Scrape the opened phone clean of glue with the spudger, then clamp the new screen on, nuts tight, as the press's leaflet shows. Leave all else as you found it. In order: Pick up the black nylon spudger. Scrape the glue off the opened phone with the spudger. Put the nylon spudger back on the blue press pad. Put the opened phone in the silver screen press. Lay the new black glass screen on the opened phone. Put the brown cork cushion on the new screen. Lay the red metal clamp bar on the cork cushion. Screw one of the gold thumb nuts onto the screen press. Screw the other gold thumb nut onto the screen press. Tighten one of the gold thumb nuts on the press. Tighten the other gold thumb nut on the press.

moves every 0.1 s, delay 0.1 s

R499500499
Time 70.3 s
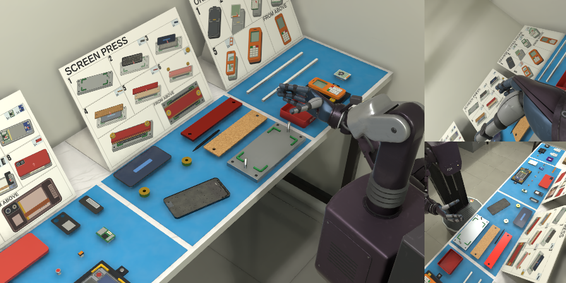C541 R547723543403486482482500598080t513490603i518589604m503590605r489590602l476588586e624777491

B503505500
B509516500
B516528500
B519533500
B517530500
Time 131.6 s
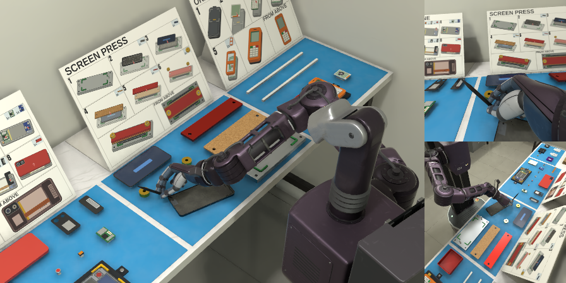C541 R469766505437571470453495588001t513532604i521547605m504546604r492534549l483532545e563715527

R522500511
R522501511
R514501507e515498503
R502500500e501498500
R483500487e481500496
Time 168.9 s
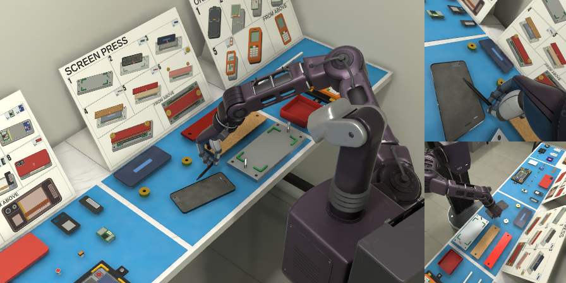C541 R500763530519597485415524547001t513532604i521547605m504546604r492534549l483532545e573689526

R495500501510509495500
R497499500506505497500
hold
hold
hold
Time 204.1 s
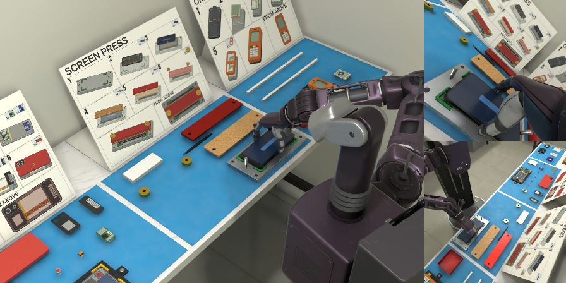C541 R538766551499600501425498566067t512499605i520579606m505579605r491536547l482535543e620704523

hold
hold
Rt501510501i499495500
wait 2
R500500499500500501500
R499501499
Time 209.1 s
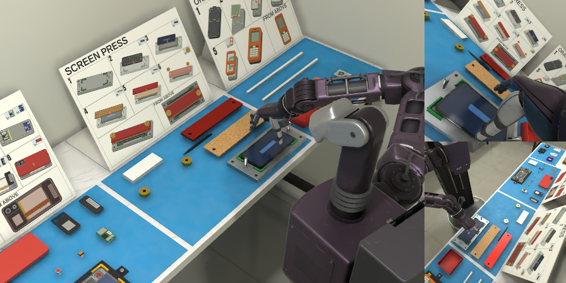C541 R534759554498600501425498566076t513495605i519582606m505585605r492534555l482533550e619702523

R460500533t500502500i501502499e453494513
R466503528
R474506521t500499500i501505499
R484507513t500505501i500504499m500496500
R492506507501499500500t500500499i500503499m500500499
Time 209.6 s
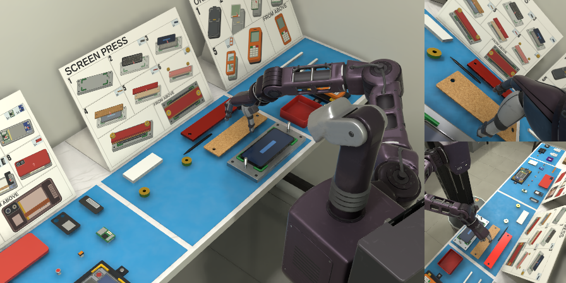C541 R518761568499600501425499566071t513497605i520581607m505581605r492534555l482533550e598700529

R497504502t500500499i500500499m500501500
R499501500501500500500i500499499
R499500499i500499499
hold
hold
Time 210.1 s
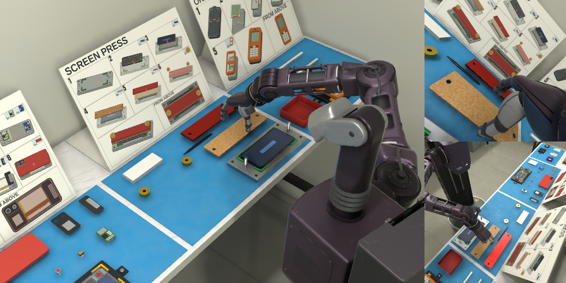C541 R517763569499600501425498566071t513498604i520581605m505581605r492534555l482533550e595702530

hold
R501509498
R501517498
R501519498
R500513499
R500507499
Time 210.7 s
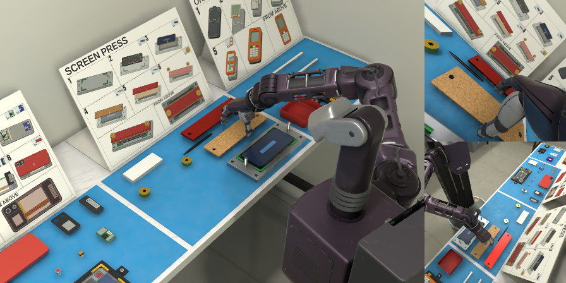C541 R517768569499600501425498566071t513498604i520581605m505581605r492534555l482533550e595704530

R500503499
hold
hold
hold
Rt500513500i500487500m500488500
hold
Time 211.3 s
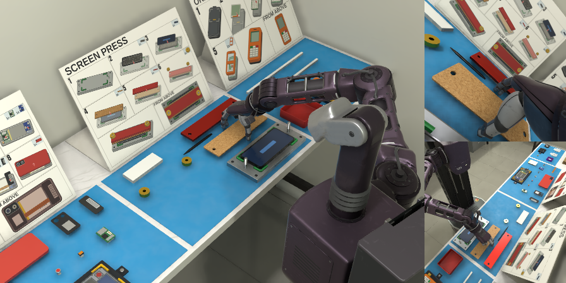C541 R517771569499600501425498566071t513498604i520581605m505581605r492534555l482533550e595706530

Rt500507500i500495500m500493500
Rt500504500m500501499
Rt501510500i499498500m500499499r500500498l501500498
Rt501514499i499494500m500496499
Rt501512500m500495500r500500498
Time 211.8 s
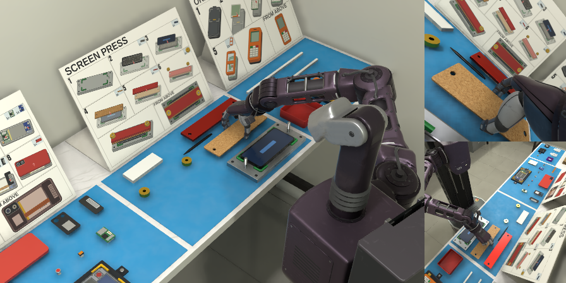C541 R517771569499600501425498566055t513506604i520574605m505574605r492534555l482533549e595706530

Rt500514499i500490500m500492499r500500498l500500498
Rm500491499r500500498
Rm500492499r500500498l500500498
Rr500500498l500500498
R500498499
R500489499i499492500r500500498l500501498
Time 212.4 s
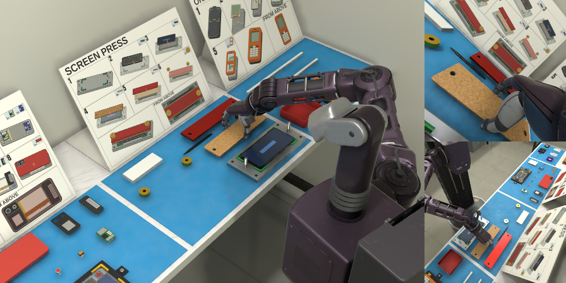C541 R517771569499600501425498566053t512507604i520573605m505573605r492534551l482534546e595706530

R501477498
R507465492e514482496
R515461484t501515499r500501498l500501499e524478493
R528471474
R537487466
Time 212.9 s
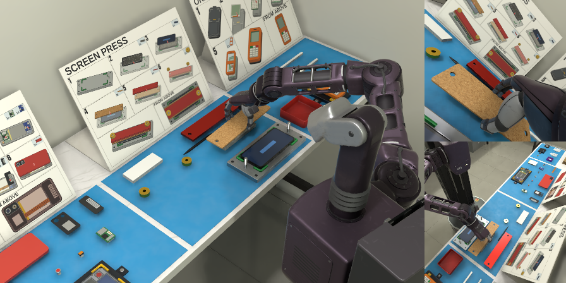C541 R520759566499600502425498566053t512507604i520573605m505573605r492534548l482535544e600699529

R541498463
R538501465r500501499
R525505476
R512509487
R503510495
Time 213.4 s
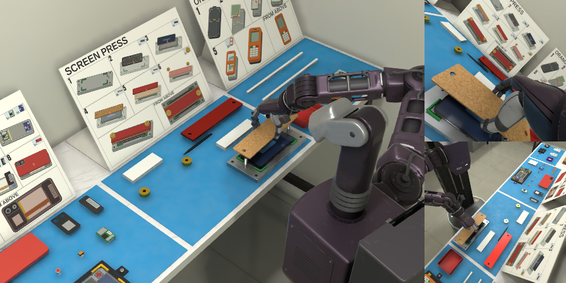C541 R537756551498600502425497566053t512507605i520573606m505573605r492536547l482535543e620701522

R500507499
R500503499499500500500
hold
R500500499
hold
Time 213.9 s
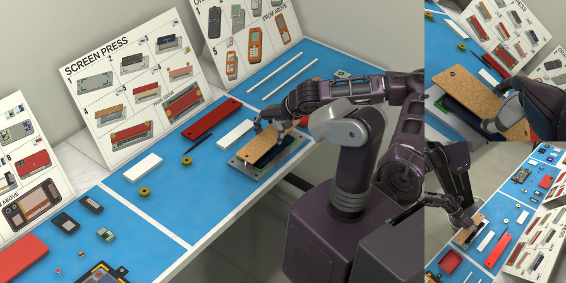C541 R538759550499600501425498566053t512507605i520573606m505573605r492536547l482535543e621702522

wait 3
R499500499500501501500
R499501500499501501500
R499501500499501501500
hold
R499500499
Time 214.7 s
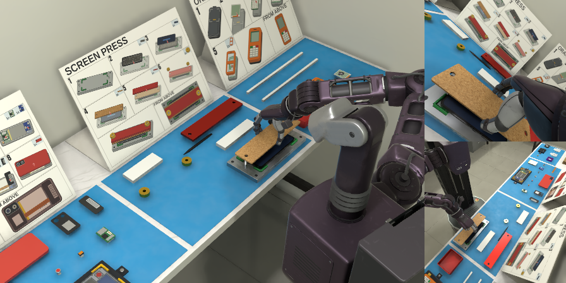C541 R538760551497600500426498567053t512507605i520573606m505573605r492536547l482535543e621702522

hold
hold
Rt502515499m499493500
hold
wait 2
R500500499
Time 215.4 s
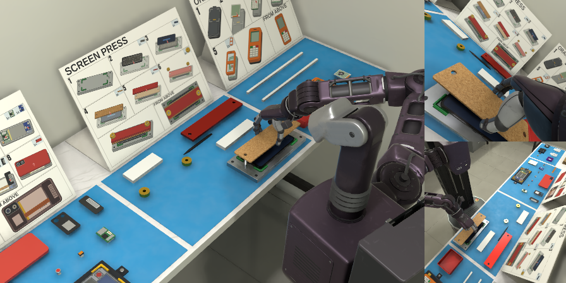C541 R538760551497600500426498567053t513507605i520573606m505573606r492536547l482535543e621703522

R500501499499500500500
R499502499
hold
R498501499
hold
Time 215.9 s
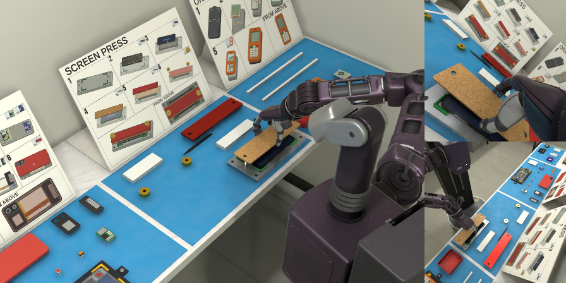C541 R537761551497600499426499567053t513507605i520573606m505573606r492536547l482535543e621703522

R500500498t500515499
R501500498
R501501498
R501501499
R501501500
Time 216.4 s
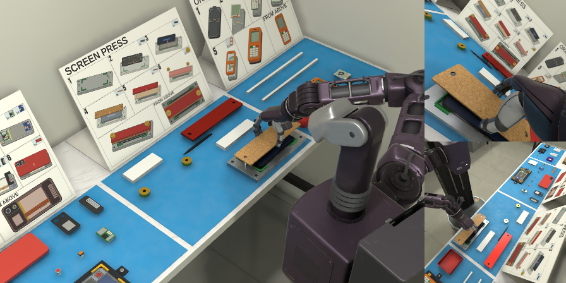C541 R538761550497600499426499567053t513507605i520573606m505573606r492536547l482535543e621703522

hold
R499500501
hold
R498500500
R498501499
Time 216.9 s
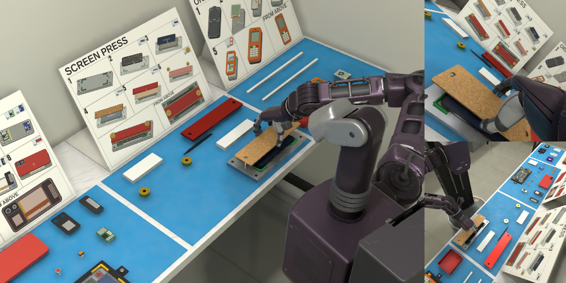C541 R538762551497600499426499567053t513507605i520573606m505573606r492536547l482535543e621703522

R498501498
Re499497500
R500500497
hold
R501501499
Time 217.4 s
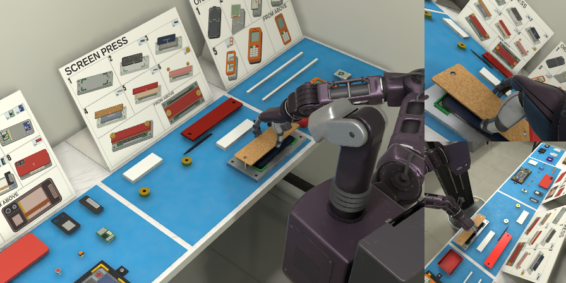C541 R537762550497600499426499567053t512507605i520573606m505573606r492536547l482535543e620702523

hold
R500502500
R500504499
R500505499
R499506499
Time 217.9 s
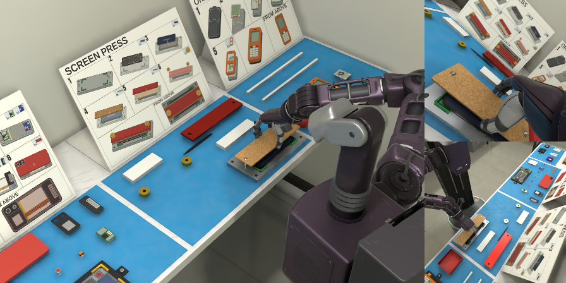C541 R538763551497600499426499567053t512507605i520573606m505573606r492536547l482535543e621703523

R499506499
R499506499
R500506499
R500505499
R500503499t500515499m501493499
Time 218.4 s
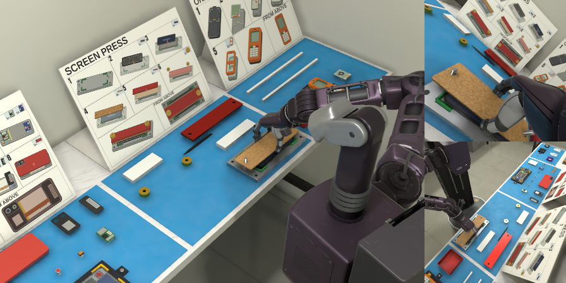C541 R538767551497600499426499567053t512507605i520573606m505573606r492536547l482535543e620704523

hold
R500502499500500500500
hold
R499500500
hold
hold
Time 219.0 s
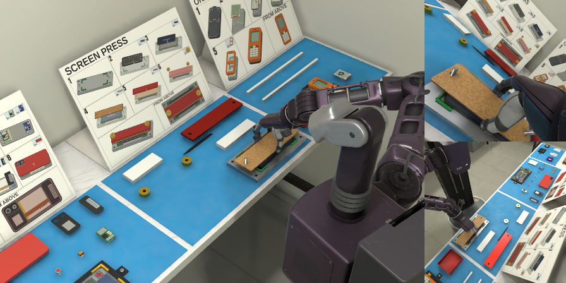C541 R538767550497600499426498567053t512507605i520572606m506573605r492536547l482535543e620704523

R500500499
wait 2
Rt501511500i500494500m499495500
Rt500504500i500498500m500498500
Rt500499500i500501500m500501500
Rt500497500i500503500m500503500
Rt500495500i500505500m500505500
Rt500492500i500508500m500508500r500500503l501498502
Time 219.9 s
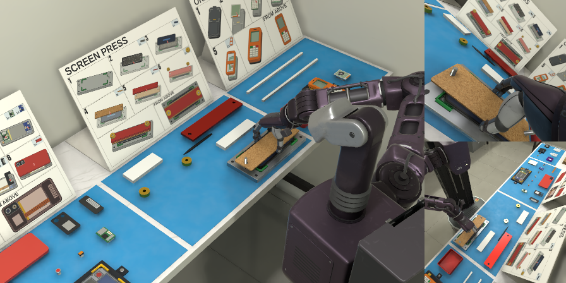C541 R538767551497600499426498567058t512504605i520575606m506575605r492536547l482535543e620705523

Rt501494500i500505500m500508500r500499503l500499502
Rt501497500m500504500r500498506l500498505
R499498499m499500500r500499503l500499503
R499493499t500501500m500498500
R500486499r500500502l500500501
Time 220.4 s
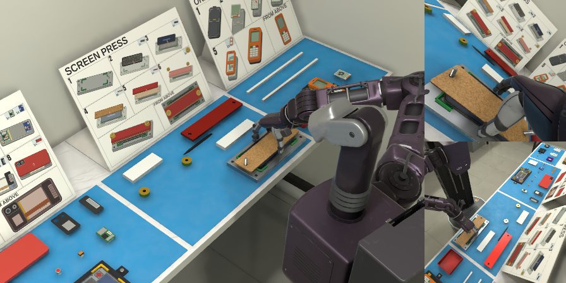C541 R538767551497600499426498567071t513497605i520581606m505582605r492534552l482533547e620704523

R500482499
R500482499l501500501
R499486499r500500502l501500501
R499492499l500500501
Rl500500501
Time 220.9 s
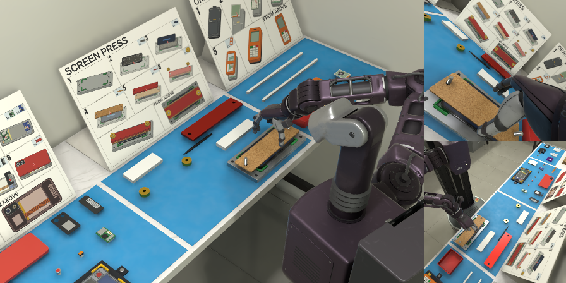C541 R538759551497600499426498567069t513498605i520581606m506580605r492534555l482533549e621702522

Rl500500501
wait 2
R484499512t500504500i500496500m500496500
R469499526
R458500535501500499500e453492516
R458500535t500507500i500498500m500496500e450495514
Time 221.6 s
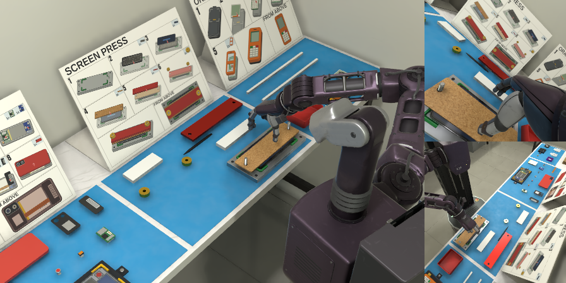C541 R532759555497600499426499567063t513501605i520577606m506578605r492534555l482533550e615701525

R459499535t500499500i500501500m500499500e450498511
R460499534502500500500t500507500i500497500m500496500r500500499e451503508
R460500535t500498500i500500499m500501500r499500500e447507506
R460501534
R466504529502500500500i500501500r500500501
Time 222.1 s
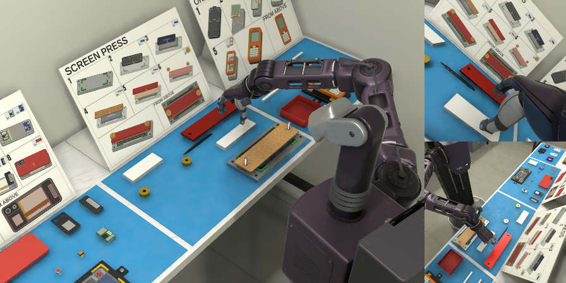C541 R512759573499600500426499567055t513506605i520575605m505574605r492534555l482533550e590701530

R473507522
R483508514
R491507507
R497503503501500500500
R499501501
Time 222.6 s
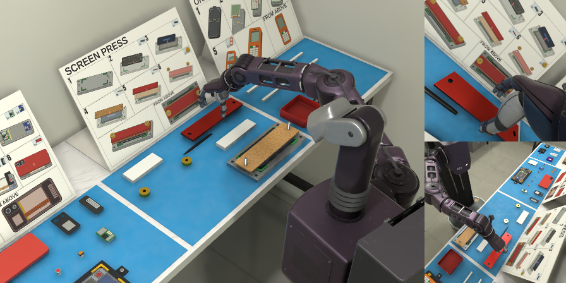C541 R500762583499600501425499567060t513503605i520576605m506576605r492534556l482533550e572708529

hold
hold
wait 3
R500498498
hold
hold
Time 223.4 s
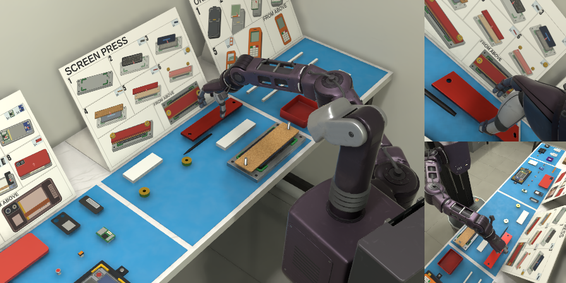C541 R500763584499600501425498567060t513503605i520576605m506576605r492534556l482533550e572708529

hold
R500509499
R500518498
R500519498
R500513498
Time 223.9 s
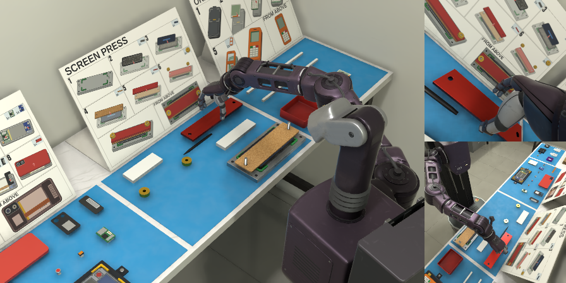C541 R500766584499600501425498567060t513503605i520576605m506576605r492534556l482533550e571710529

R499507499
R499504499
hold
hold
hold
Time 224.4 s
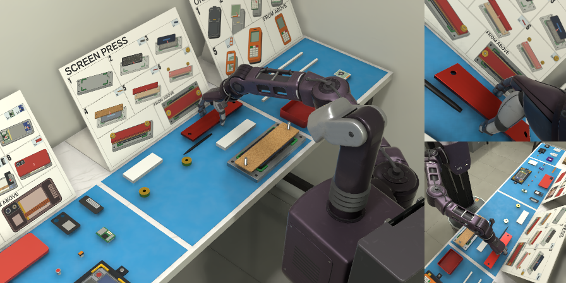C541 R500770584499600501425498567060t513503605i520576605m506576605r492534556l482533550e571713529

Rt500510500i500488500m500488500
Rt500511500
Rt500510500i500490500m500493500
Rt500498500i500500499m500499500
Rt500506499i499497499m500496499r500500499l500500499
Rt501515498i499493499m499492498r500500497l500500498
Rt501521496i499489499m499489497l501500498
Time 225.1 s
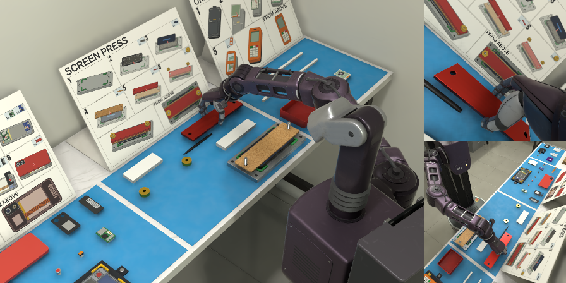C541 R500770584499600501425498567045t513510605i520567605m506567605r492534555l482533549e571712529

Rl501501498
Rt501521496i499487498m500487497r500500498l501501498
Rr500500498
Rr500500498l500500498
Rt501522496i499488498m500488497r500500498l500500498
hold
R500497498r500500498l500500498
R500488498
R501476497
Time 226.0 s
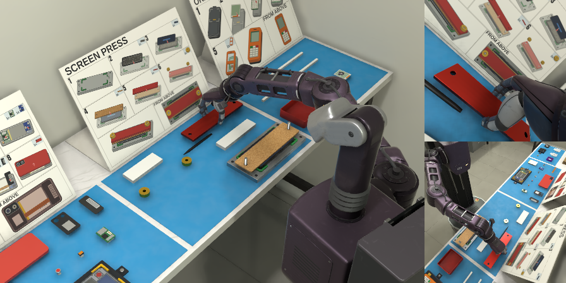C541 R500770584499600501425498567042t512511605i520566605m506566605r492534550l482534544e571712529

R507464493t502522496r500501499l500501499e516475501
R515458486
R527469475
R537485466
R543496461499499500500r499501499
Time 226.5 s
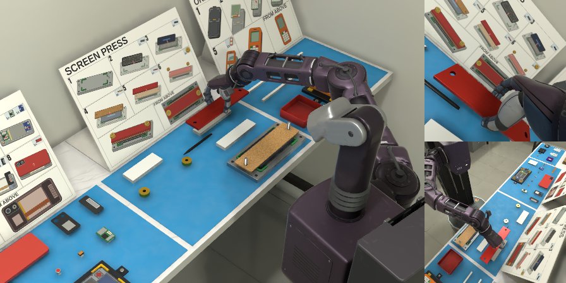C541 R505756579499600502425498567042t513511605i520566605m506566605r492535548l482535543e581701530

R544499460e557491493
R544499460e553494490
R543500460e552499487
R541500462e550504485
R536501466
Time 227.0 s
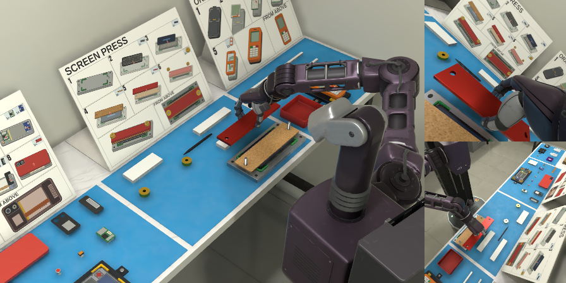C541 R527755560498600502425497566042t513510605i520566605m506566605r491536547l482535543e609697526

R524505477
R511509488
R503509496
R500506498
R500502499
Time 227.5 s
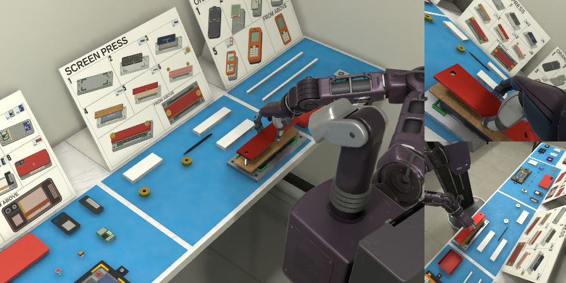C541 R538758551498600501425498566042t513510605i520566605m506566605r491536547l482535543e621701522

hold
hold
hold
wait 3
R499500499501500501500
R499502500
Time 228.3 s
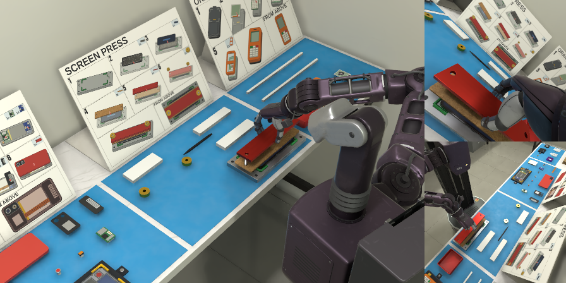C541 R538759551499600501425498566042t513510605i520566605m506566605r491536547l482535543e621701522

R499504500
R499503500
R498501499
R498500498
hold
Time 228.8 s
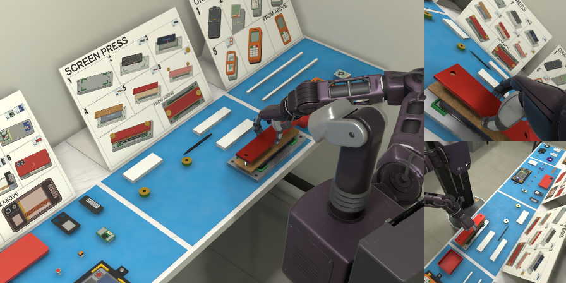C541 R537760551498600502425497566042t513510605i520566605m506566605r491536547l482535543e621702522

R500500497
hold
R501500498
R501500499
R501500500
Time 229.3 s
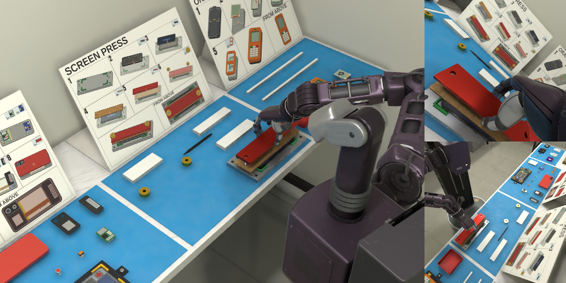C541 R537761551498600502425497566042t513510605i520566605m506566605r491536547l482535543e621702522

R501499501
R500499501t500522496i500489499
R499499500
R498500500
R498500499
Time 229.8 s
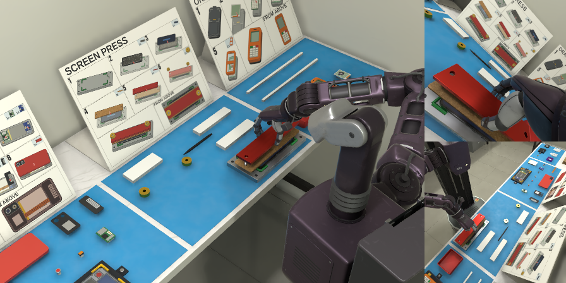C541 R537761551498600502425497566042t513510605i521566606m506566605r491536547l482535543e621702522

R498500498
R499499497
R499499497
R500500498
R501500499
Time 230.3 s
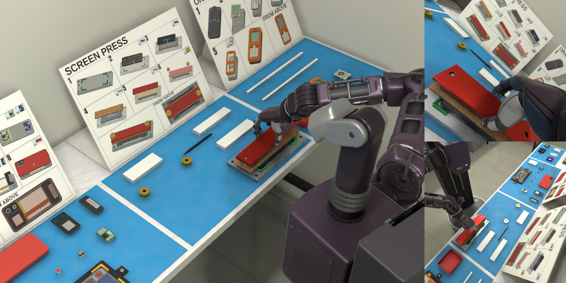C541 R537762551498600502425497566042t513510605i521566606m506566605r491536547l482535543e620702523

R501501499
R500502499
R500503499
R500504499
R500505499
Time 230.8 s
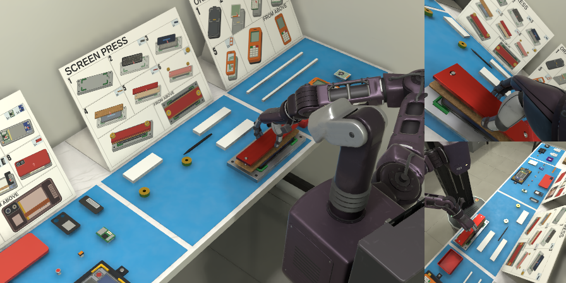C541 R537763551498600502425497566042t513510605i521566606m506566605r491536547l482535543e620703523

R499505499
R499505499500499500500t502522496
R500503498
R500501498
hold
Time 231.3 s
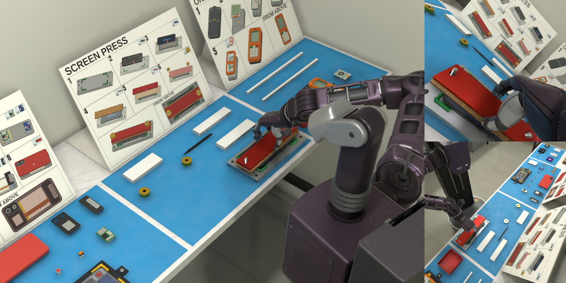C541 R537766551498600501424497565042t513510605i521566606m506566605r491536547l482535543e620704523

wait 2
R500500499t501517498i499492499m499491498
Rt500506500i500497500m500497500
Rt500499500i500501500m500501500
Rt500497500i500503500m500503500
Rt500495500i500505500m500505500
Rt500492500i500510500m500510500r500500501l500500502
Ri499507500r500499505l500499503
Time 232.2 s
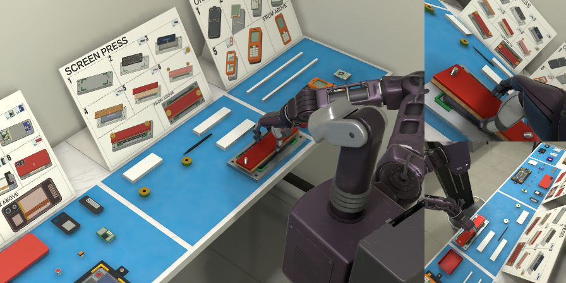C541 R537766551498600502424497565049t513507605i521569606m506569605r491536547l482535543e620704523

Rt499498500m500504500r500500504l501498505
R499498499r500499502l500499503
R499492499r500500502l500500503
R499486499t500501500l500500501
R499482499l500500501
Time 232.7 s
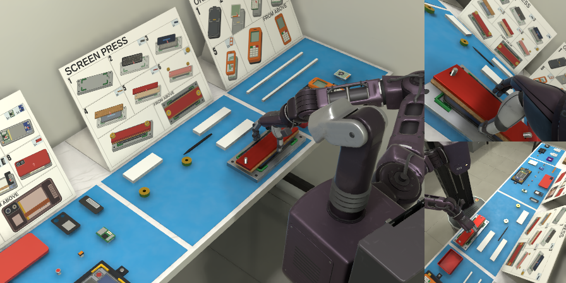C541 R537765551498600501424497565061t513502605i520576606m506576606r491535552l482533548e620704523

R500482499r500500502l500500501e501491498
R500486499
R499492499l501500501
R499497500
Rr500499501
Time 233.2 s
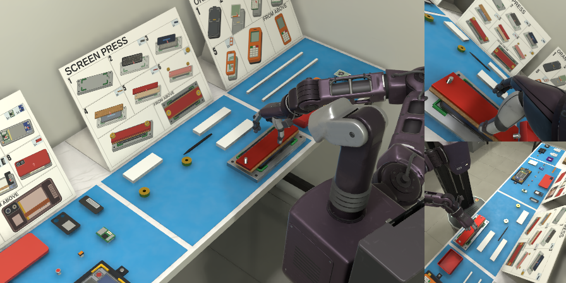C541 R537758551498600501424497565060t513503605i520576606m506576606r491535554l482533549e621701522

hold
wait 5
Rm499499500
Rt500497500i498504500m499489497
Rt500492500i496509500m499471484
Rt500489499i495511499m500466469
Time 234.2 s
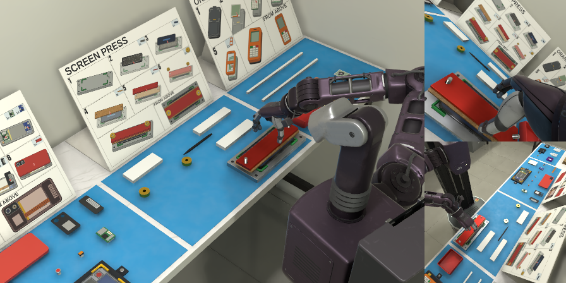C541 R537758551498600501424497565060t513501605i519579606m505568604r491534555l482533550e621701522

Rt500490498i495508498m500474466
Rm501489476
hold
Rm500499495
Rm500500496
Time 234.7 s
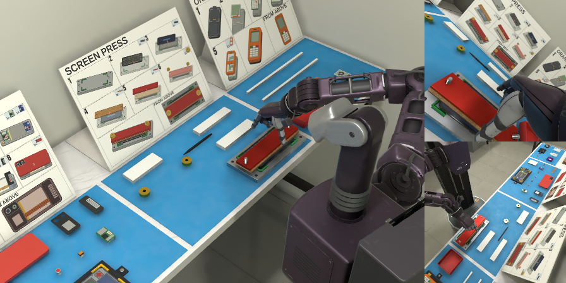C541 R537758551498600501424497565060t512489603i513589604m505536566r491534555l482533550e621701522

R488499493t500516501i499488501
R469497484
R452496476t500514500i500487500
R445497473t500511500i500488500e448488514
R445499473500501500500t501509500i501491500
